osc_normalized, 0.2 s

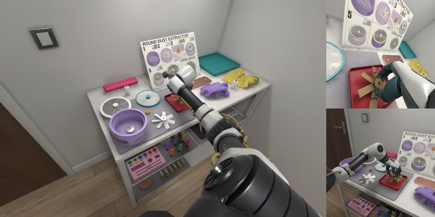R 461 -664 864, 0 0 -100, 50 -87 0, 23, tips 15 28 124, 24 67 125, 6 66 125, -10 42 56, -22 42 51. Base. Head -47 42. Camera 75 -67 1425, 47 -54 -69, -73 -68 4

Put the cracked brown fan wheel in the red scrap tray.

[-0.008, 0.005, -0.115, 0.003, 0.001, -0.015, 0.82, 0.000, 0.000, 0.000, 0.000, 0.000, 0.000, 0.000, 0.000, 0.000, 0.000, 0.000, 0.000, 0.000, 0.000, 0.000, 0.000, 0.000, 0.000, 0.000, 0.000]
